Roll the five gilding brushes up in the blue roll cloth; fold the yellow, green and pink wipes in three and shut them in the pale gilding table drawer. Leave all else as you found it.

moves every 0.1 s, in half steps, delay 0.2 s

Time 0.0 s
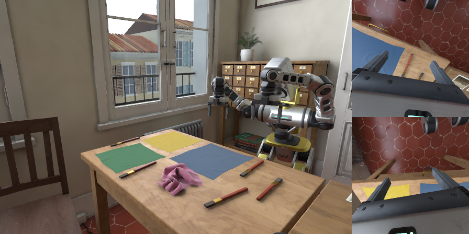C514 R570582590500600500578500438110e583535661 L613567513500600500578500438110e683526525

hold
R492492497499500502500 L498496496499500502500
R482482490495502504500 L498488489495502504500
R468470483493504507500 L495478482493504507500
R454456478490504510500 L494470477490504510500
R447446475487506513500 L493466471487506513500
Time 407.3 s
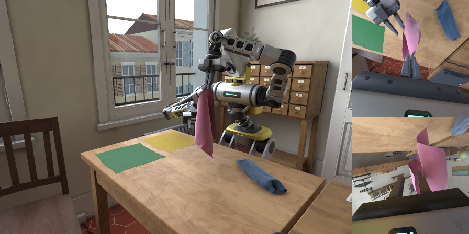C514 R526574498497528404600500497033e495579611 L538526494482596480574500433002e613498484

R498502489
hold
hold
hold
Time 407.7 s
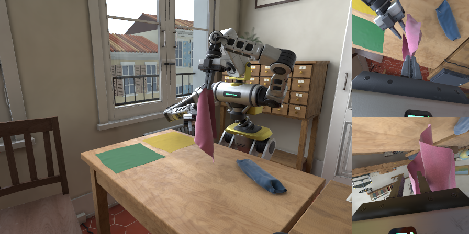C514 R526575494497528404600500497033e496580608 L538526494482596480574500433002e613498484

hold
hold
hold
R500500500499500502466
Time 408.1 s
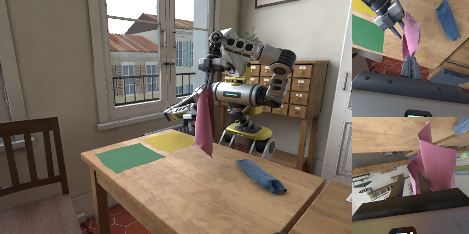C514 R526575494497528404600500497033e496580608 L538526494482596480574500433002e613498484

hold
hold
hold
hold
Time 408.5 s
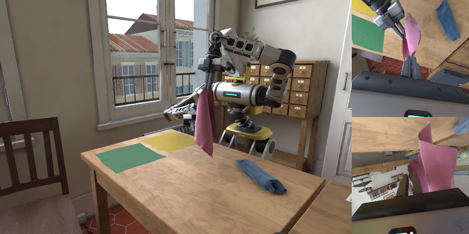C514 R526575494497527404600501497001e496580608 L538526494482596480574500433002e613498484

hold
hold
hold
hold
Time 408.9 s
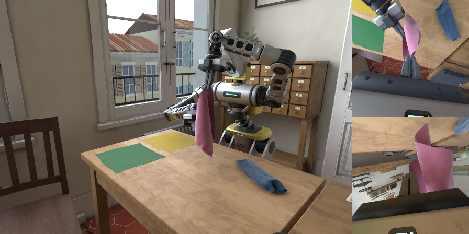C514 R526575494497527404600501497001e496580608 L538526494482596480574500433002e613498484

hold
hold
hold
hold
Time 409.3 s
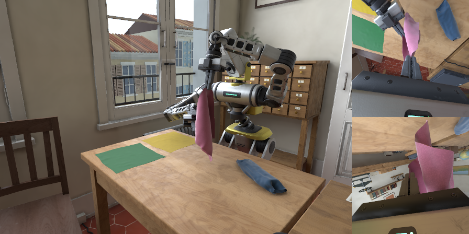C514 R526575494497527404600501497001e496580608 L538526494482596480574500433002e613498484

R494498505506496499500 L499500497500508500500
R486494510510492500500 L499502494500516500500
R477490516513490502500 L500504490499524502500
R472488520518488502500 L499504487499530502500
R471486521522486500500 L499504487499534502500e513512487
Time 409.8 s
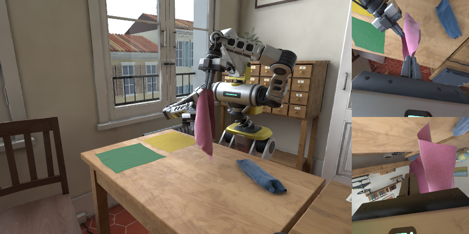C514 R524574495501532405600501501001e492573610 L538526493480596482568500427002e614499482

R470482523523484501500 L497506486499536502500e515512486
R468480522523484501500 L497508486499538502500e513516485
R468478522523484501500 L496508485501538503500
R471478521525484503500 L496508485501538503500
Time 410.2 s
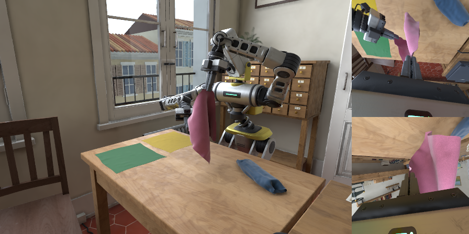C514 R517571500510547412599501512001e486558615 L538527490475596487546500411002e617502479

R474476521525482505500 L496508485498536503500
R473474518526482508500 L494510484498536503500
R473472518526482508500 L494510484499538504500
R473468518526480508500 L495512482502538504500
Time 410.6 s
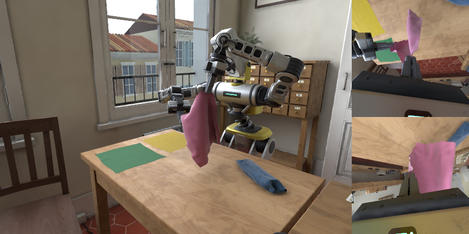C514 R510565504518563424597501524001e485548614 L537529486470595494519500402002e618507476

R473466518526480511500 L495512482502538504500
R474466516526480511500 L492512483499538504500
R474466516528482509500e510450464 L492514483499536504500e500516493
R478468514526482511500 L492514483499536504500e499514494
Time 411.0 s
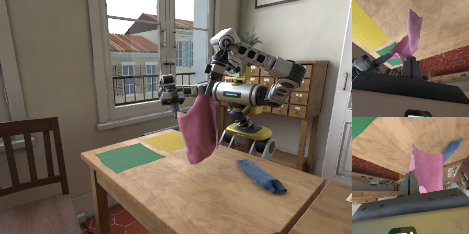C514 R504558508523578441592502539001e486539607 L536532483467594505490501401002e618512473

R480468511525482513500 L491514484501538506500e495518494
R482468509526482515500 L490516486501538506500
R482470509526484518500 L490518486502538504500
R483470508528484519500 L490518486502538504500
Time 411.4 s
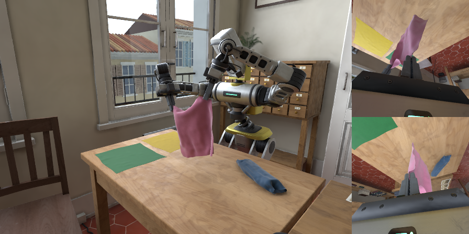C514 R499551511523589461585501552001e490528598 L534535479466593515462501408002e617516472

R484470506526484518500 L490518486504536505500
R489472505522486518500 L491518489504532505500
R489476505520488516500 L492516490502528504500
R491482503515490513500 L493512493501522503500
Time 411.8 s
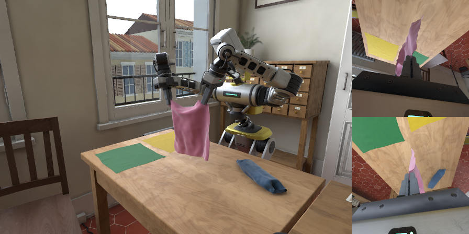C514 R496544513514598482578500562001e497519587 L532539476468591526438501422002e613521471

R494488501512494508500 L495508494502516501500
hold
hold
hold
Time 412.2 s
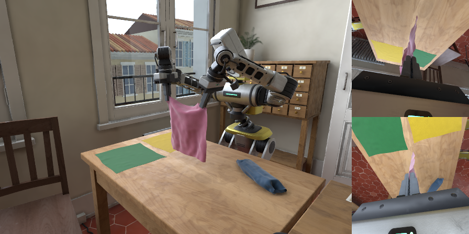C514 R494540513506600494574500567001e502515582 L530541474471590532426501432002e610522472

hold
hold
hold
R500500500500498500500
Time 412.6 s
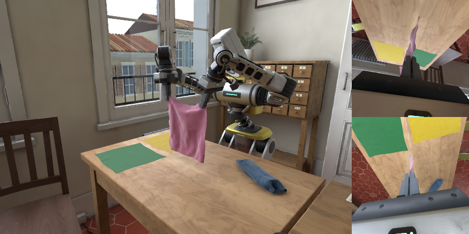C514 R494541513506600494574500567001e502515582 L530541474471590532427501432002e610522472

hold
hold
hold
hold
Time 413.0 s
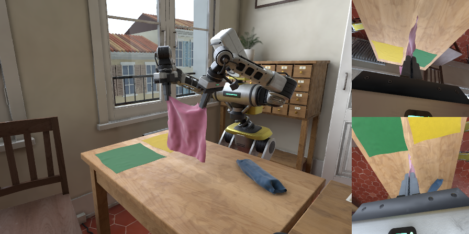C514 R494541513506600494574500568001e502515582 L530541474471590532427501432002e610522472

hold
hold
hold
hold
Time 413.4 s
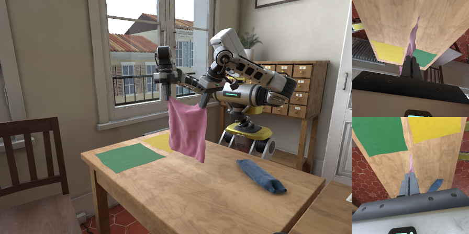C514 R494541513506600494574500568001e502515582 L530541474471590532427501432002e610522472

hold
hold
hold
hold
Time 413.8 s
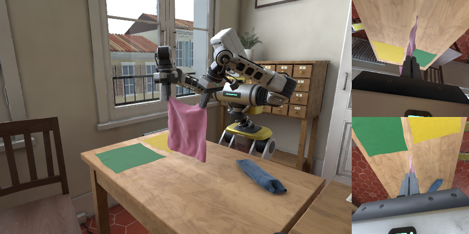C514 R494541513506600494574500568001e502515582 L530541474471590532427501432002e610522472

hold
hold
hold
hold
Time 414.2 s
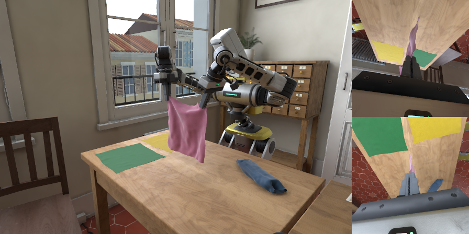C514 R494541513506600494574500568001e502515582 L530541474471590532427501432002e610522472

hold
hold
hold
hold
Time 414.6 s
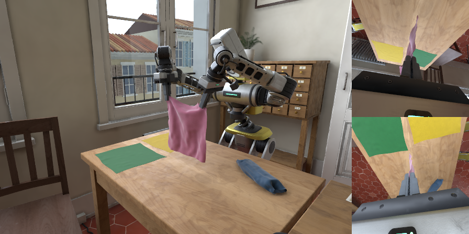C514 R494541513506600494574500568001e502515582 L530541474471590532427501432002e610522472

hold
hold
hold
R502502501 L500504500
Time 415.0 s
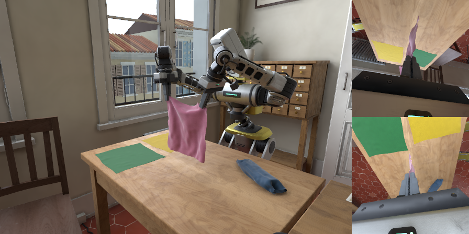C514 R494541513506600494574500568001e502515582 L530541474471590532427501432002e610522472

R501514503 L501514498
R501530506502500501500 L504528498498502499500
R506546509 L508544498e520514489
R510556514502500501500 L513554499497500498500
R515560520502500501500e473528532 L520558506
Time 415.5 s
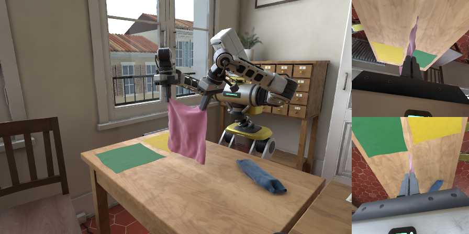C514 R495545514506600494574500568001e499519584 L531546474472591532426501433002e612524471

R523560526503500502500 L523560516497500498500
R533558530 L532558527495500497500
R538556533502500501500 L538556536496500495500
R541554536502500501500 L542556538496500495500
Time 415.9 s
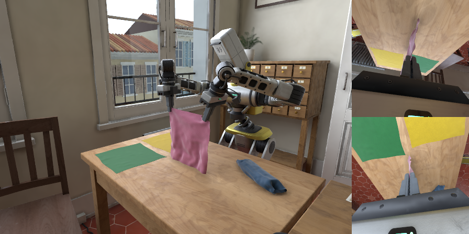C514 R499558519504600496574500567001e493526591 L536559477473592529426500433002e620530467

R543554537503500502500 L543554539496500495500
R543554537 L542552538496500495500e535512495
R540554537 L540554537495500494500e534508497
R538554536503500499500 L539554534493500495500
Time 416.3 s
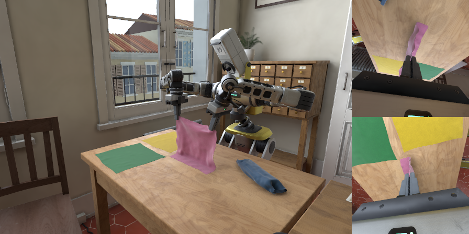C514 R508571527502600497574501567001e489532598 L545571485477594526426500432002e629535466

R538554533e493518517 L539554534495500494500
R539552534502500501500 L541552536493500493500
R540550537502500501500 L540552537493500493500
R541550536502498501500 L540550537495500494500
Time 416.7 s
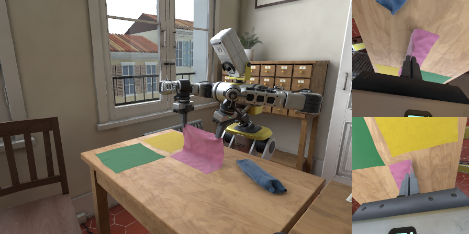C514 R517583535501600498574500567001e487536602 L553583493481596521426500432002e635538465

R541550536 L541550536495500494500
R542550538502500501500 L543550537493502493500
R543548539 L543548539491502492500
R543548539 L543548539492500490500
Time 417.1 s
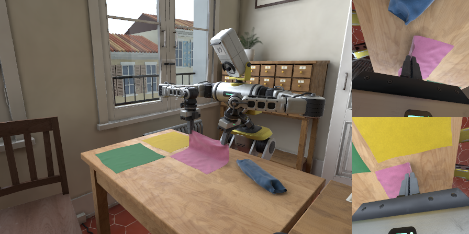C514 R526594543500600499574500568001e486542605 L563594501485598516426500432002e638541465

R543548539 L544546538492500490500e494508501
R545544541 L546542539492500490500
R547536542 L547538542492500490500
R543528539 L543530539492500490500
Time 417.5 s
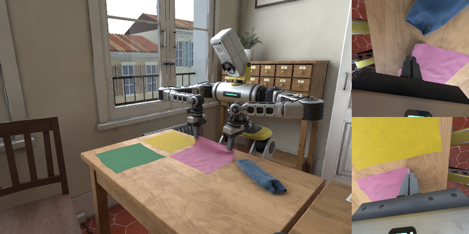C514 R535605552500600500574500567001e486547605 L572605510492599510426501432002e636544465

R539522534e504512491 L539522534492500490500
R531516526e501504491 L531514529494500491500
R521510519e502504494 L521510519496500492500
R510504510e502506497 L510504510
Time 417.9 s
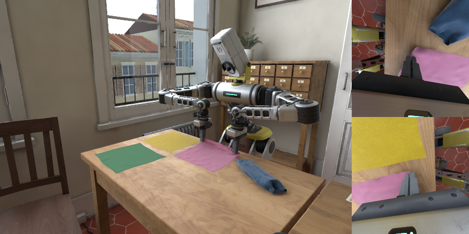C514 R544611561500600500574500567001e487550604 L581611519500600504427503432002e631547465

hold
L500500500
R500500500
hold
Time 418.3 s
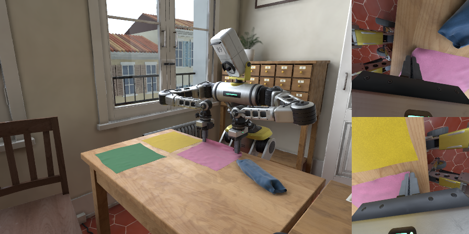C514 R547611562500600500574500567001e487551603 L583612520502600503427504432002e630547465

L500500500
hold
R500500500500500500538 L500500500500500500538
hold
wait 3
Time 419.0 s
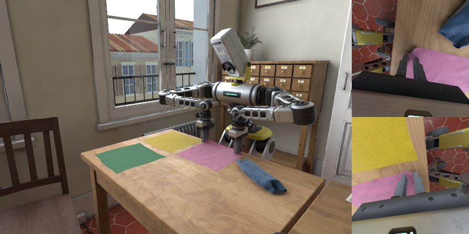C514 R547611562500600500574500567040e487551603 L583612520502600503427504432040e630547465

hold
R502500501
R505500506
R509496508 L500496500
R510488510 L500488500
R508474506 L498474499
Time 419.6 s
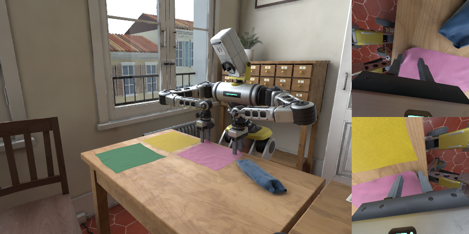C514 R547611563500600500574500567039e487551603 L583612520502600503427504432040e630547465

R502456501 L497456498
R495440494 L495442497
R488434489 L495434494
R485442487 L493440493
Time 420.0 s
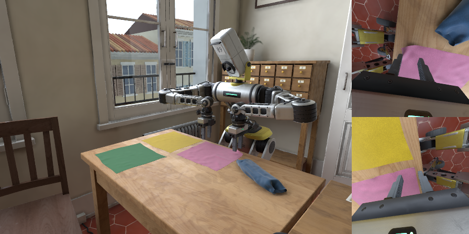C514 R548604564500600500574500567039e487546602 L583604520502600503427504432040e630542465

R485456487 L493456493
R490472490 L493474495e499480502
R495488497 L497488498
R498498499
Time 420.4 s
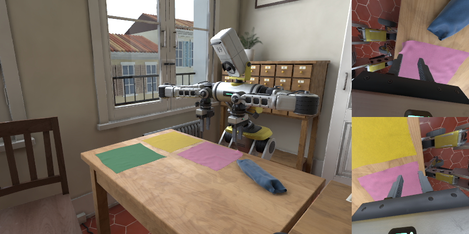C514 R545592561500600500574500568039e487540603 L581593519502600503427504432040e631536465

hold
hold
B499500503
B498500511
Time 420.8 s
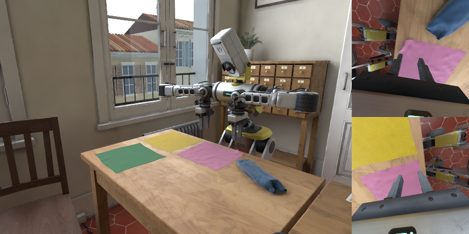C514 R545591561500600500574500567039e487540604 L581592518502600503427504432040e631536466

B497500522
B495500534
B493500544
L502500501 B491499553
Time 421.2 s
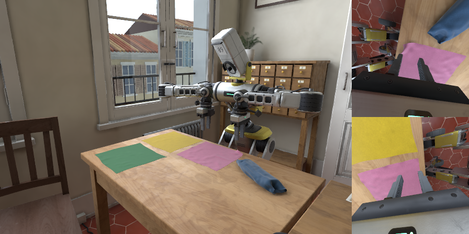C514 R548592558500600500569500572039e487540597 L587592518502600503431504428040e640536468

R501500498 B490499561
B489499568
L503500499 B489500572
B488500575
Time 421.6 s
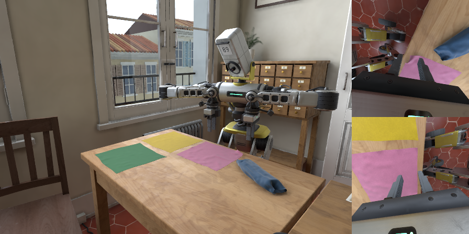C514 R558592551500600500555500584039e491540578 L603592519501600504445504416040e664536480

B488499577
B488499576
B488499573
B489499569
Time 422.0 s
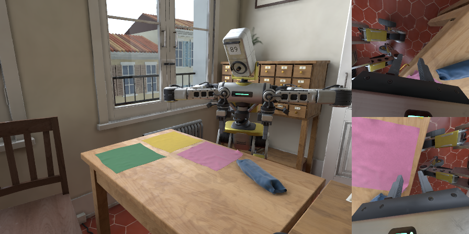C514 R571592545500600500534500594039e500540556 L623592524500600504466504406040e692536501

B490499564
L498500499 B491500556
B492500547
B494500538
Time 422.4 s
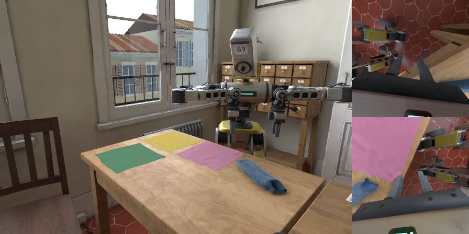C514 R584592543500600500515500599039e512540539 L639592533500600504486504401040e711536523

B496500527
B498500515
R499500502 L498500499 B497500505
B488500500
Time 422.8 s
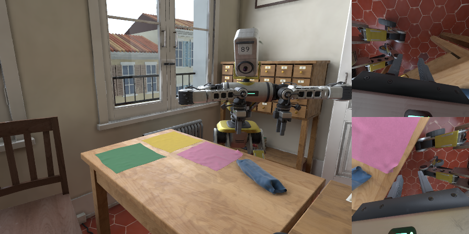C514 R590592542500600500506500600039e518540532 L645592537499600504494504400040e718536534

B473500499
B458500500
B449500500
B446500500
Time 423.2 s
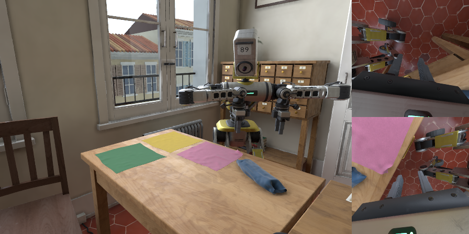C514 R590592553500600500506500600039e518540543 L645592547499600504494504400040e718536544

B450500500
B459500500
R499500497 B473500500
B488500499
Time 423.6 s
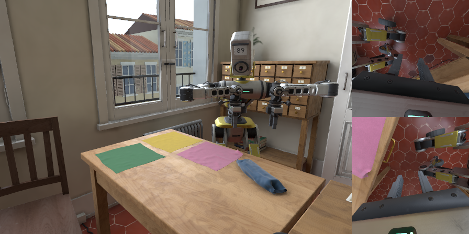C514 R591591575500600500506500600039e520540565 L647592570499600504494504400040e719536566

B498500495
B500500485
B498500473
L499500502 B496500462
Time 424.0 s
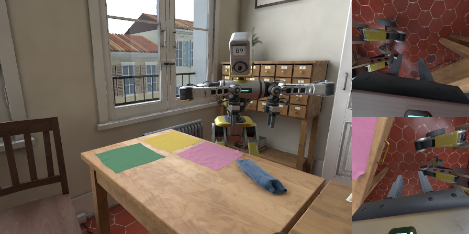C514 R590591579500600500508500600039e519540570 L646592572499600504492504400040e718536567

R499500502 B494500452
L498500499500502500500 B493500443
B492500436
B492501431
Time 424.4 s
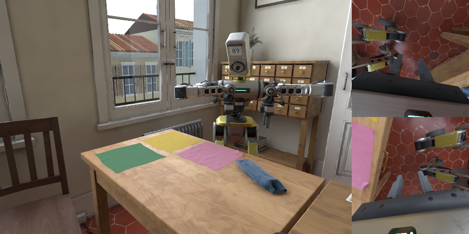C514 R582591585500600500522500597039e510540587 L636592571500600504478504403040e707536555

B492501427
R500500500 B492501424
B491500423
B491500424
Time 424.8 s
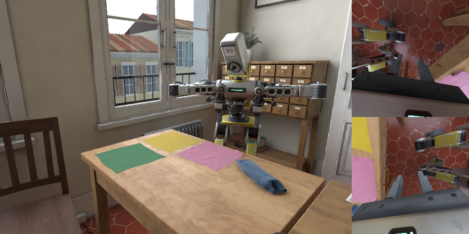C514 R571591597500600500543500590039e501540615 L620592571501600504456504410040e686536540

B492500428
B493501433
B493501440
B494500447
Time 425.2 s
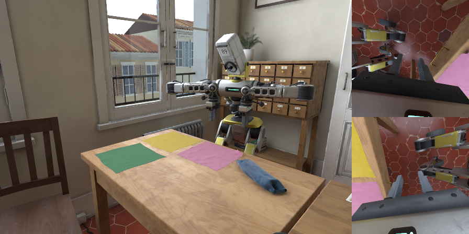C514 R563591612500600500562500578039e499540645 L605592575502600504437504422040e663536531

B495500456
B496500467
B498500478
B499500490
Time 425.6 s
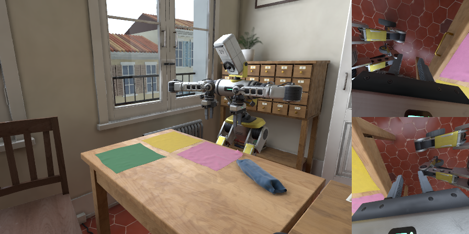C514 R560591622500600500573500569039e501540663 L597592580502600503427504432040e647536528

R499500497 L501500498
L503500499
hold
hold
